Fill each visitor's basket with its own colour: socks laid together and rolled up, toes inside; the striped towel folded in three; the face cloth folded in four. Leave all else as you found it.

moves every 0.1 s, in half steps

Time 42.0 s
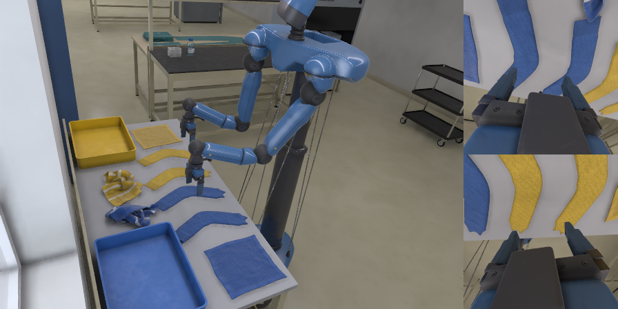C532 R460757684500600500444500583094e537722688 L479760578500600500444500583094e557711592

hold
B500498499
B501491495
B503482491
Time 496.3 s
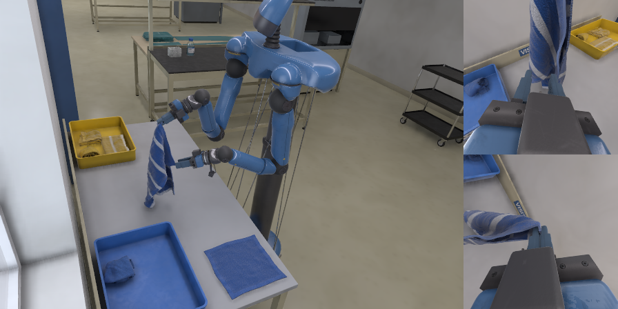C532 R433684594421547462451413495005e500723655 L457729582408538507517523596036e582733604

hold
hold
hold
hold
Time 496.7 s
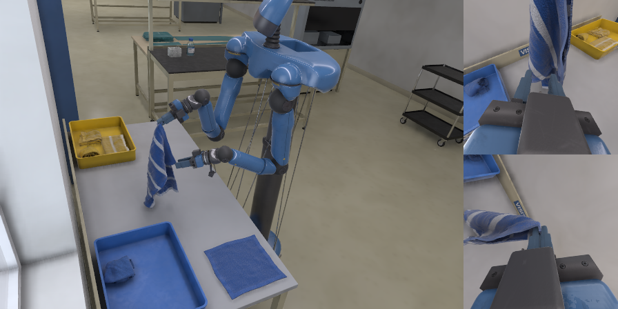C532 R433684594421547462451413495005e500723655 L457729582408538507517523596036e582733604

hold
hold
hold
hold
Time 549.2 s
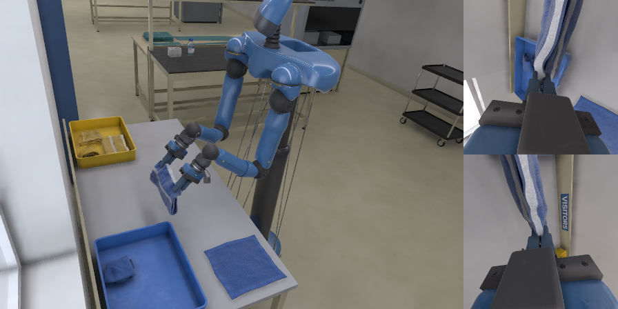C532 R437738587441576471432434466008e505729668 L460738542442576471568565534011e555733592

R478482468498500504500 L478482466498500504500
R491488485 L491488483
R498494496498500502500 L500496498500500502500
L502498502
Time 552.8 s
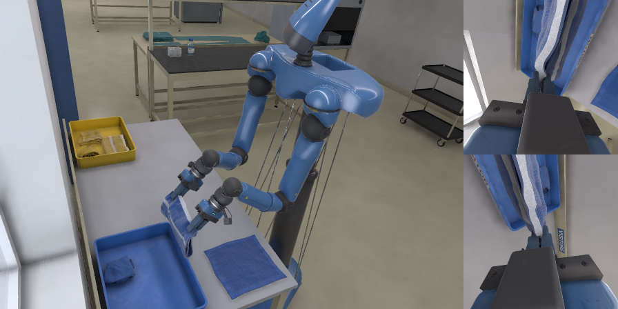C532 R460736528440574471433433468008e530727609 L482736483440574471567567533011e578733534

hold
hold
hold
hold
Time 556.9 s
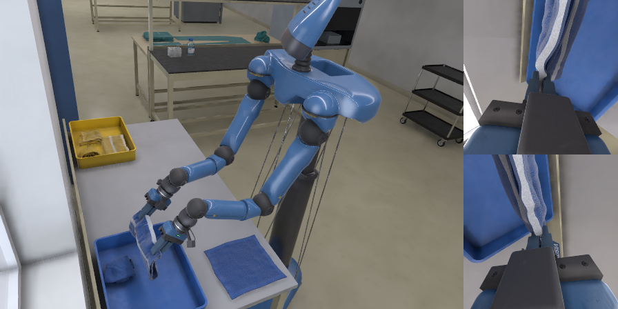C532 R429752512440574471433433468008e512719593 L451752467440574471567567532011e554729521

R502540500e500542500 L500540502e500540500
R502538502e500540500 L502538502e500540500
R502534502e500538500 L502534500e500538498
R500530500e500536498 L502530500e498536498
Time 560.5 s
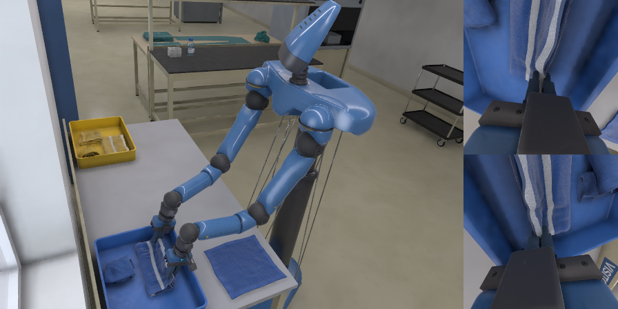C532 R443793519473595487414470459008e508728590 L465793474473595488586530541011e551740520

hold
hold
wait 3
R502498500
hold
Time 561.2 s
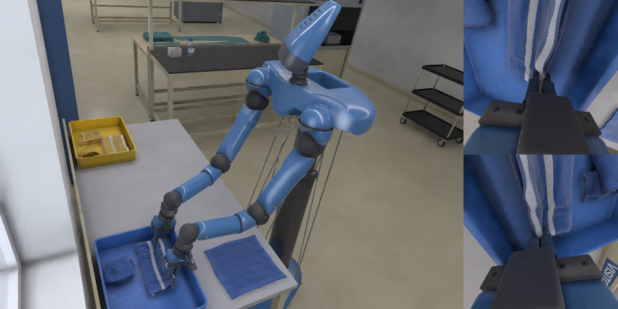C532 R444793519473596487414471459008e508728590 L465793474474596488586529541011e551740520

hold
hold
R504502502502500498500 L504502502500500498500
R510504505502500494500 L508504503502500494500
R514506505505500492500 L514506505505500492500
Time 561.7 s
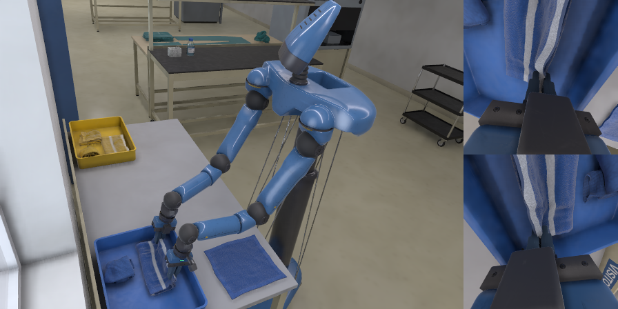C532 R445793520475596488413472459008e508728590 L466793475475596489587527541011e551740520

R516508507505500490500 L516508507505500492500
R518510507505500490500 L517512509505500490500
R515512509505500490500 L516512507505500490500
R512512507505500492500 L512510505503500490500
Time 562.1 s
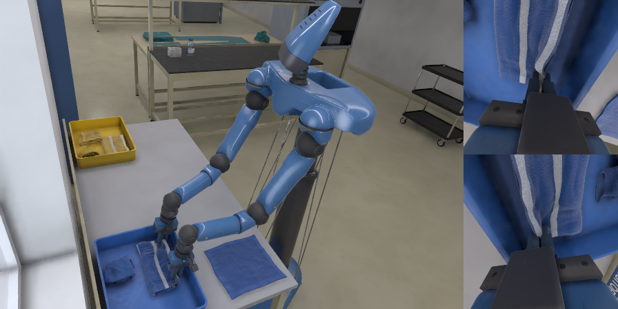C532 R448796522482598492412480458008e507727589 L470796476482598492589519542011e551740520

R508508505502500494500 L508508505502500494500
R504504502 L504504502502500496500
hold
R502500500502500498500
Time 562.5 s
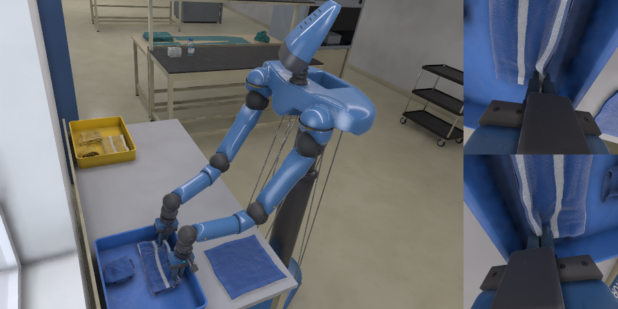C532 R449797522484598493411482457008e507727589 L471797477485599493589517542011e550739519

hold
R500498500
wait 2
L500500502500500500504
R502500502 L502500502
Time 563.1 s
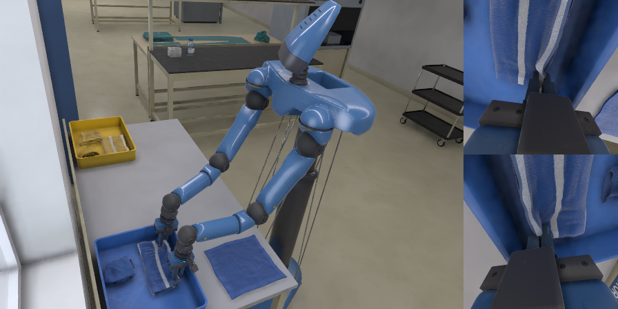C532 R449797522484599493411483457008e507726588 L470797477484599493589517542011e550739519

R504500502500500498506 L504500502500500498510
R504500502 L506500502
R504498502502500496515 L506500502502500496500
R506498502 L504498502
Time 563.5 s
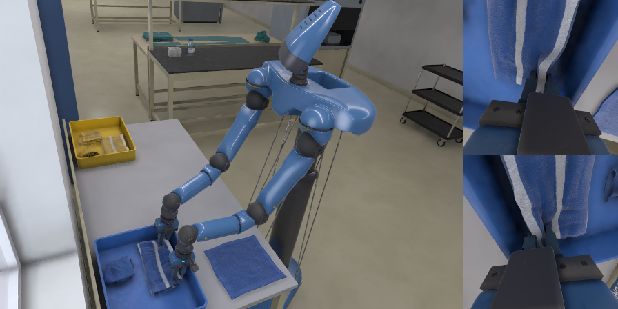C532 R450797522486599494411485457023e507726588 L472797477486599494589515543021e550739519

R504498502500500496509 L504496500502500496511
R504498502500500496500
R502494500502500496500 L502496502500500496500
R502486500 L502486502
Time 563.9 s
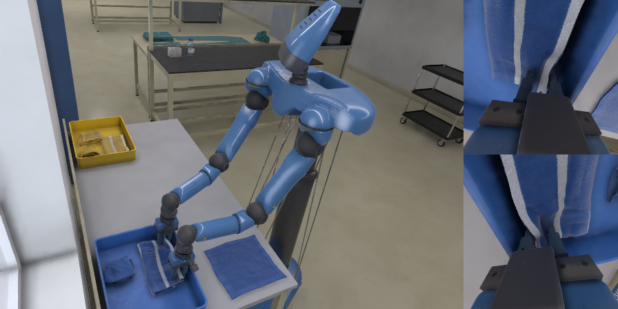C532 R451796523489599495411487457032e506726588 L472796478489599495590512543032e549739519

R500476500 L500474500
R500462502 L500460500
R500450500500500500503 L498450500502500500503
R498454500 L498454500
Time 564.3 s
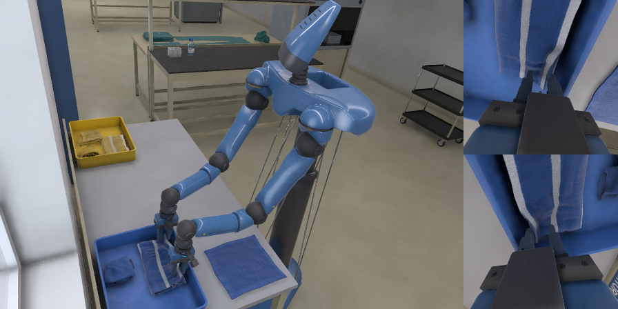C532 R450790523489599495411488457032e506726589 L472790478489599495590512543032e548738518

R498464498 L498466500500500500500
R498480498 L500482500
R500494500 L500494500
hold
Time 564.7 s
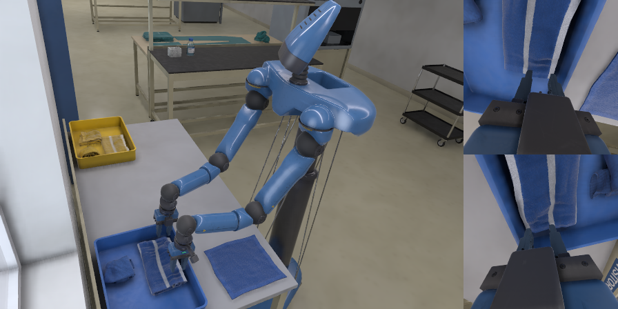C532 R450784522489599495411488457035e506726588 L472784478489599495590512543035e548738518

hold
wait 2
R500506500 L500506496
R498516500500500498500 L503516492500500498500
R498526500502500496500 L505526488502500496500
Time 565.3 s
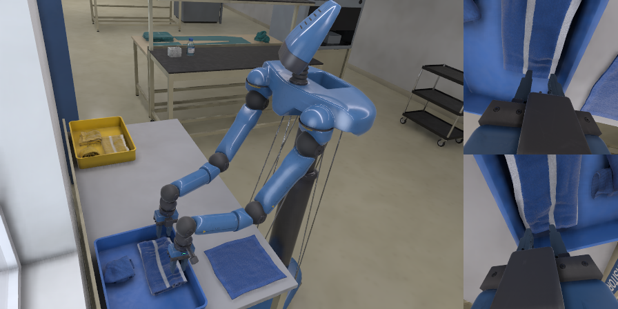C532 R450785523489599495411488457035e506725588 L472785477489599495590512543035e547737518

R498530500502500496500 L503530488502500496500
R498530500 L503530490
R498526500500500498500 L502528494500500498500
R500524502 L502524498
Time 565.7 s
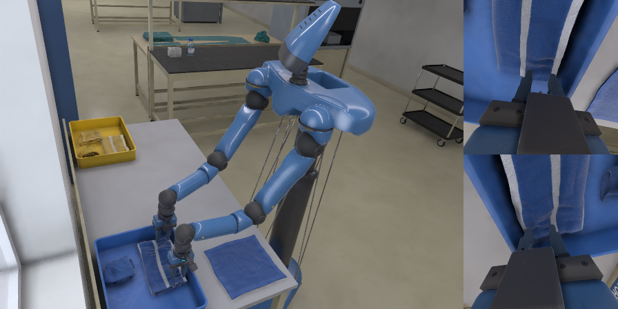C532 R450792522492600496410491457035e504723586 L472792474492600497590509543035e547736516

R500522500500500498500 L500522500500500498500
R500522500 L500522500
R500518500502500498500 L498518498
R500514500 L500514498
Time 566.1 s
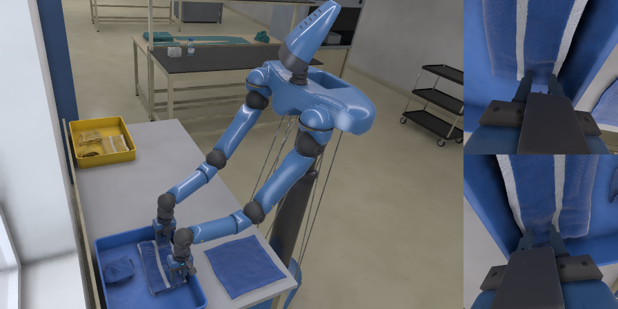C532 R449797523493600497410493457035e502720585 L472797474493600497590508543035e546736516

R500508498 L500508500502500498500
R502504500500500500497 L502504502502500498497
hold
hold
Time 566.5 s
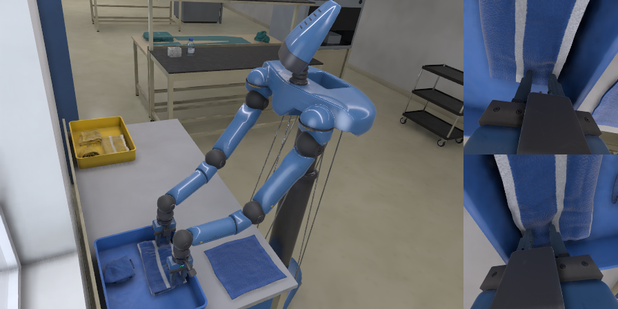C532 R449798522494600498410493457035e502719584 L472798474494600498590506543035e545735515

R500500500500500500496 L500500500500500500509
hold
R500498500500500500503
hold
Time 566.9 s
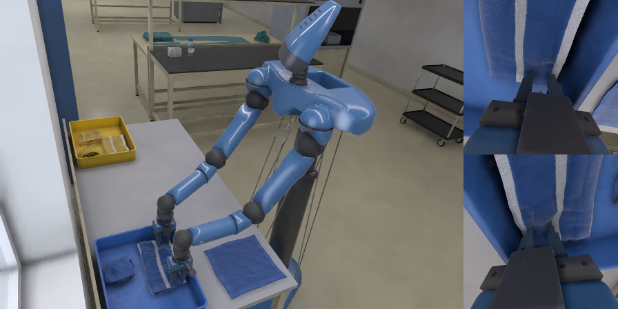C532 R449798522494600498410493457031e502718584 L472798474494600498590506543032e545735515

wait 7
L502498500
hold
hold
hold
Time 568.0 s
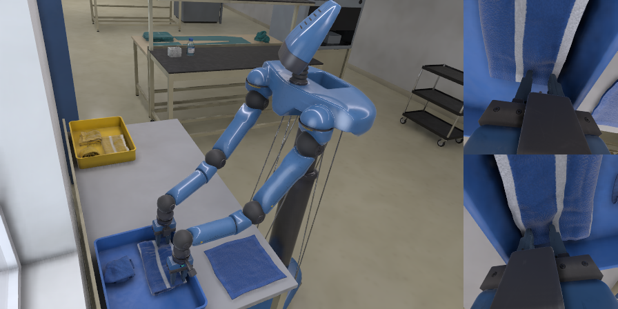C532 R449798522494600498410493457034e502719584 L473798474494600498590506543034e545735515

R500494500 L500494500498500502500
R500486500498500502500 L500486500
R500474502 L500474502500500502500
R500466502498500504500 L500464502500500504500
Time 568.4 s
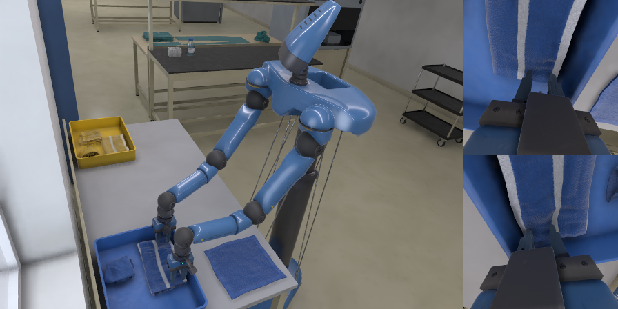C532 R449794522492600496410492457034e503721586 L472794474492600497590508543034e546736516

R500462500 L502460500498500504500
R502460500500500504503 L502460500498500502503
R504456500498500504500 L504458502498500504500
R508454503498500506505 L506454504498500506505
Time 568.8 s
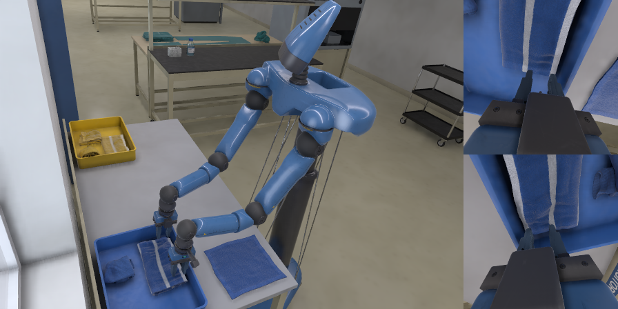C532 R450785522489599495411488457034e505725588 L473785475489599495590512543034e548737517

R514450507497500508500 L514450507498500506500
R519450509498500506506 L517448509498500506500
R519456509498500504500 L517458511498500506500
R514468507498500504500 L513468509
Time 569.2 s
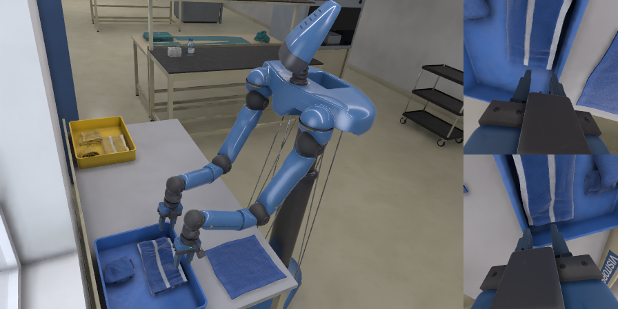C532 R454775524485599493411483457040e510730591 L476775477484599493589517542039e551740519

R506484502 L508484505
R502496500 L502494500500500500500
hold
hold
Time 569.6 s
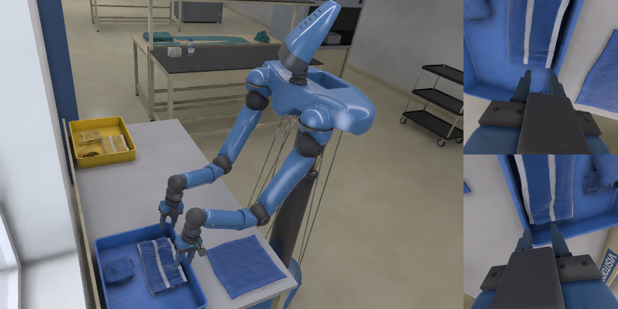C532 R454774525484598493411483457040e511731592 L477774477484599493589517542039e552740519

R500498500
R500488500e500490500 L500490500e500490500
R500474502e500474500 L500474500e500476500
R500460500e500462500 L500458500e500462500
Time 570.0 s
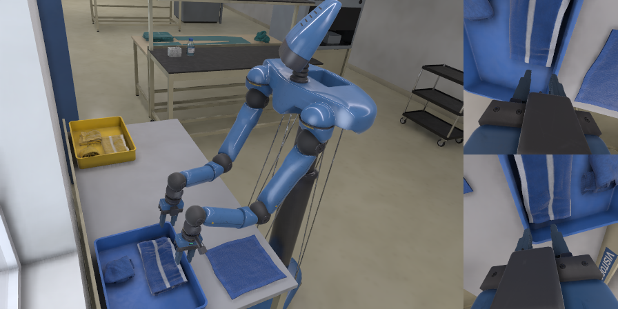C532 R454771525484598493411483457040e510729592 L477771477484599493589517542039e552738519

R500450500e500456498 L500450502e498458500
R500448500e500456498 L500450502e498458500
R500454500e500458500 L500456500e500460500
R500460500e500460500 L500460500e500460500
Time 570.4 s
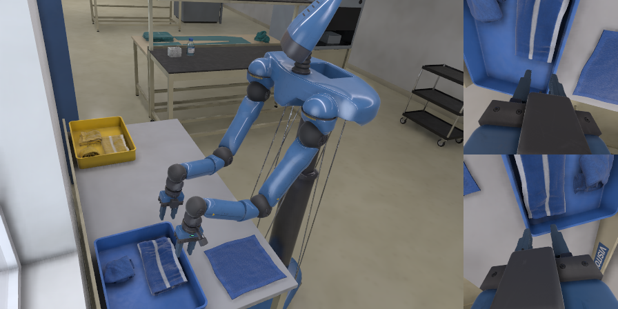C532 R454759525484598493411483457040e510719591 L477759477484599493589517542039e551729519

R500462500e500460500 L500462500e502460500
R502468500e502460502 L502468500e504462502
R502480502e502470502 L502480500e504472502
hold
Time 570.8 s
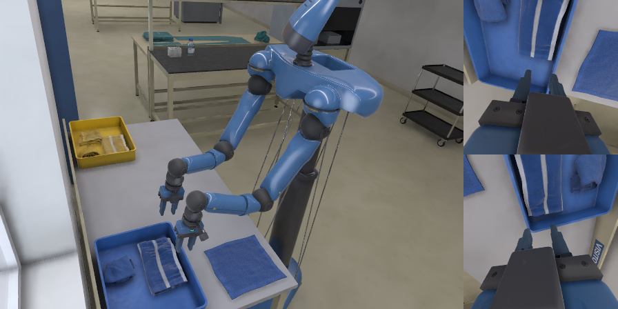C532 R454753525484598493411483457040e510711592 L477753477485599493589517542039e552720519

L500500500
hold
hold
R500500500
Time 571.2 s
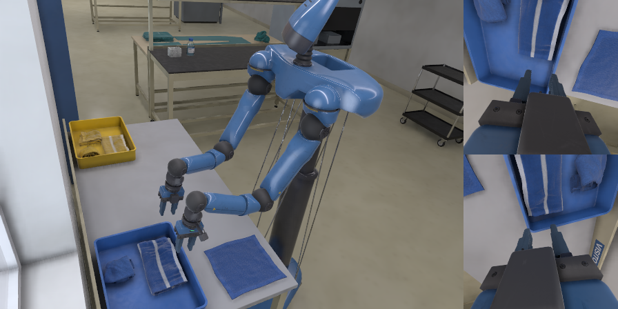C532 R454754525484598493411483457040e510711592 L477754477485599493589517542039e552720519

B496501500
B484503500
B469507500
B456510500
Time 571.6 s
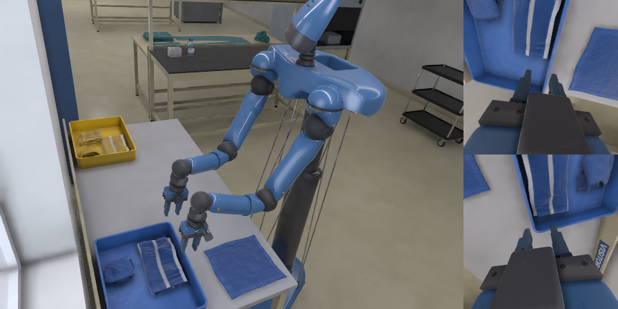C532 R458755526485599493411484457040e517711593 L481755478485599493589516542039e558720521

R516488503 B448511500
B445512500
B448512500
B456510500
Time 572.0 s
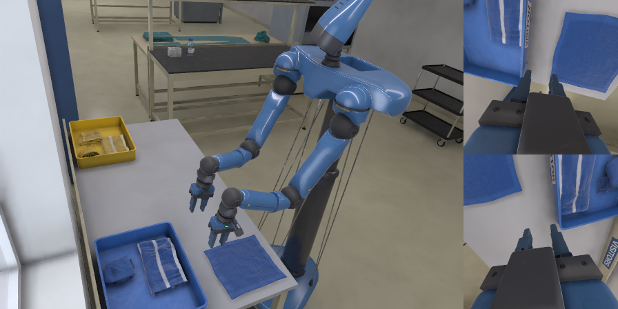C532 R488753533484598492411482457040e540711599 L511753485484598493589518542039e582720526

B468506500
B483503500
B496503500
B501509500
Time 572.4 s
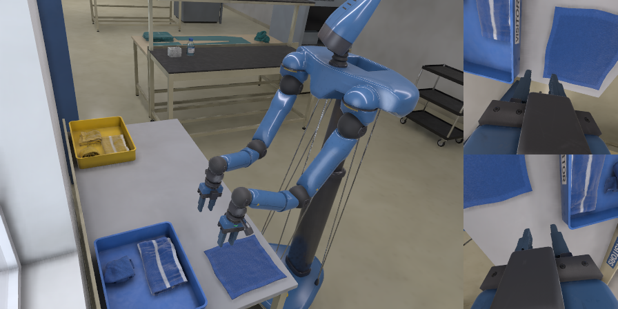C532 R493753534484598492411482457040e550711601 L516753486484598493589517542039e591720528

B501519500
B499530500
B498539500
B497546500
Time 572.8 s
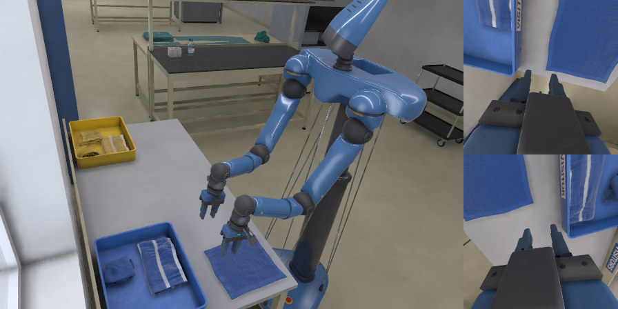C532 R499754521485599492411483457040e554711590 L522754474485599493589517542039e596720518

B498550500
B498552500
B499551500
B499548500
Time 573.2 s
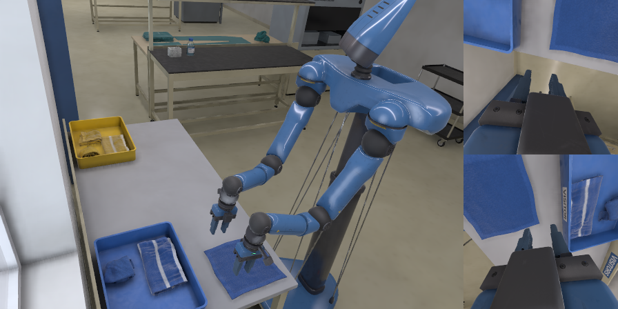C532 R510754500484598493411483457040e565711570 L533754453484599493589517542039e607720498

B500542500
B499536500
B499527500
B499517500
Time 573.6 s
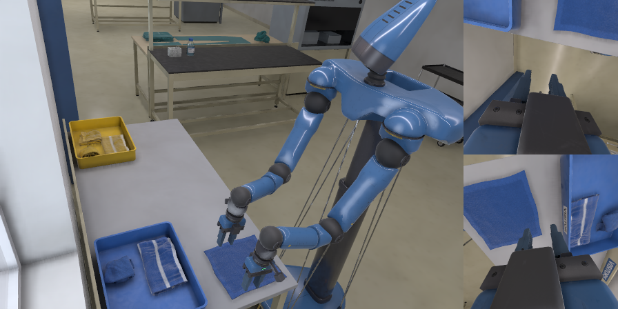C532 R517754487484598493411483457040e573711556 L540754439484599493589517542039e614720483

hold
hold
hold
hold
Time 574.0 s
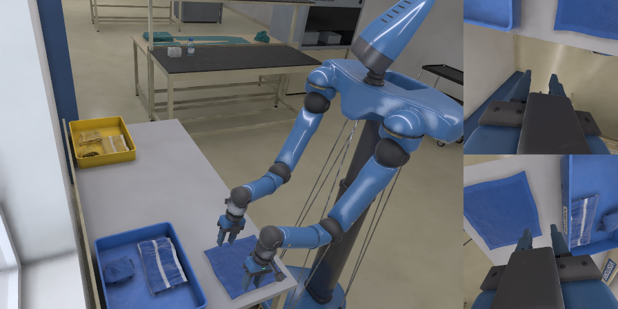C532 R516754488484598492411483457040e573711554 L539754440485599493589517542039e615720482

hold
hold
R497508512502500498500 L499510510502500498503 B500500500
R485520535502500496504 L492522527502500496505
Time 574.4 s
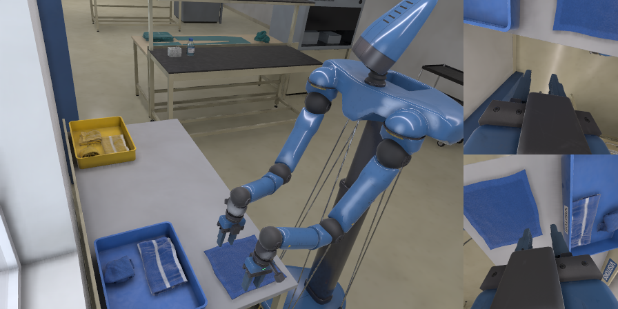C532 R516755489485599494411484457040e573711555 L539755441485599494589516543039e614720482

R476536558502500494500 L487536547502500494500
R473548570503500492506 L484546557503500492507
R479556569503500492500 L488554557503500492500
R486558561505500492500 L494558552503500492500
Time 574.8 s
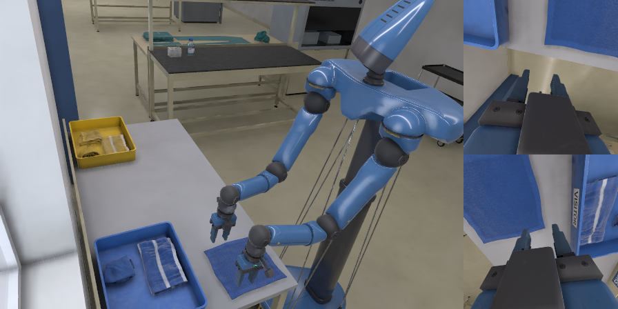C532 R510766504491599496410490457046e571715563 L536766453491600496590510543046e614721487

R492562556505500492500 L501564548505500492500
R494566552505500492500 L501568544505500492500
R496572552505500492500 L503572544505500492500
R499572548503500492500 L503572542504500494500
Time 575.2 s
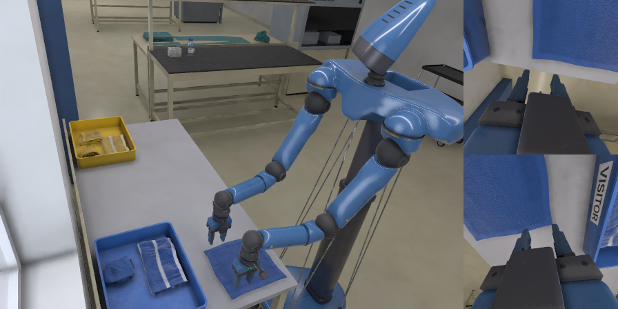C532 R509781515497600499410497457046e571718568 L536782463497600499590503543046e613722490

R501562538502500494500 L506560534502500494500
R504546526502500496500 L506544525502500496500
R505522512 L503522512
R504506502 L502506502
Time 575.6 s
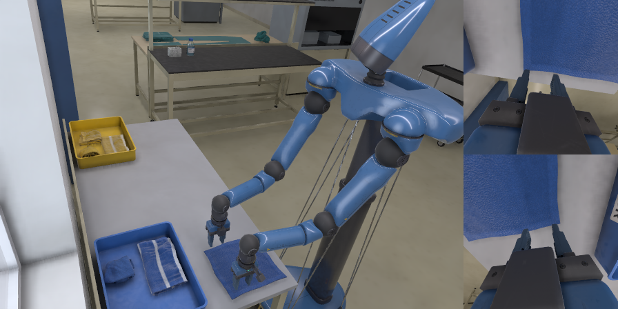C532 R510790520500600500410500457046e571719571 L537790467500600500590500543046e613722492

hold
hold
hold
hold
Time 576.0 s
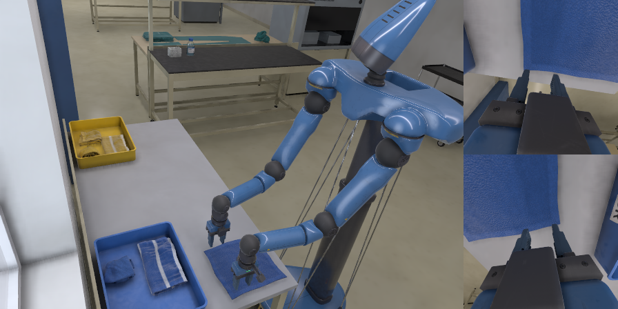C532 R510790520500600500410500457046e571719571 L537790467500600500590500543046e613722492

hold
hold
hold
R494508498 L496508498500498500500
R488518495500498500500 L490518495
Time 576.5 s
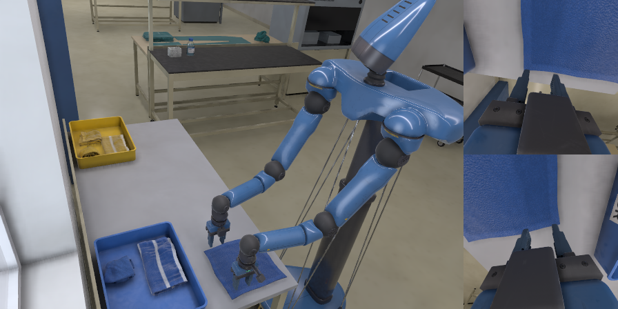C532 R510790520500600500410500457046e570719570 L537790467500600500590500544046e612722492

R482530493 L486530493500496500500
R479536490500496500500 L484536493500496500500
R480532493 L486532493500496500500
R486522495500498500500 L490522495
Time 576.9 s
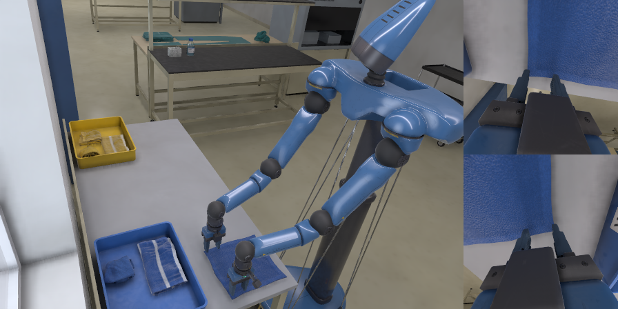C532 R505797518500600500411500454046e564713566 L534797465500600500589500546046e607718490

R494510498 L496510500
hold
hold
L502500500
